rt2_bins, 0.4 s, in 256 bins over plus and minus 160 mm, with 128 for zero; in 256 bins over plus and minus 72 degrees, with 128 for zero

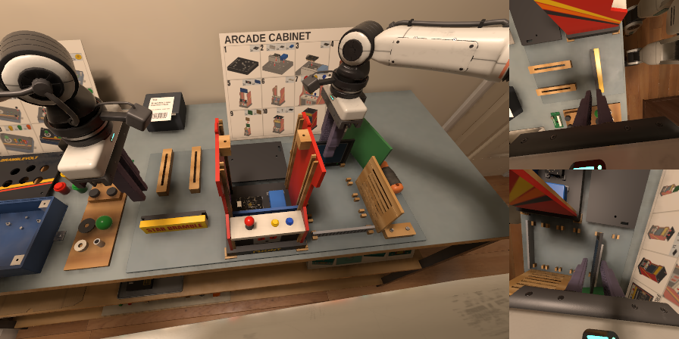R 518 -254 93, -5 0 -100, 100 -3 -5, 32. L 407 188 153, 0 0 -100, -100 3 0, 12. Base. Head -8 54. Camera 142 -10 549, 58 -8 -81, -14 -99 0

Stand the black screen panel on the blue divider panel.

0 128 128 128 128 128 128 254 128 128 128 128 128 128 231 128 128 128 128 128
